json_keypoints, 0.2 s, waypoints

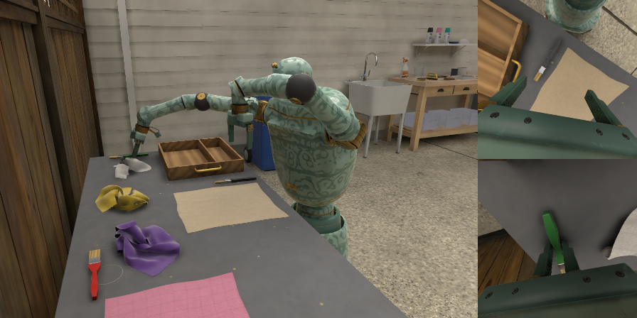R 639 -651 19, 32 -13 -94, 34 94 -1, 20. L 409 -52 183, 0 0 -100, 0 100 0, 110. Base. Camera 1148 983 563, -54 -77 -33, -82 58 0
{"right": {"points": [600.1, -636.2, 131.6, 632.2, -669.9, 19.2, 645.5, -632.7, 18.8]}, "left": {"points": [409.3, -52.3, 303.3, 409.1, 12.8, 183.3, 409.3, -117.2, 183.2]}, "base": [0.0, 0.0, 0.000]}

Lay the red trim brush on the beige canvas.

{"right": {"points": [596.0, -634.2, 152.6, 629.2, -665.1, 40.3, 640.6, -633.4, 40.0]}, "left": {"points": [408.7, -52.0, 303.6, 408.7, 13.0, 183.6, 408.8, -117.0, 183.5]}}
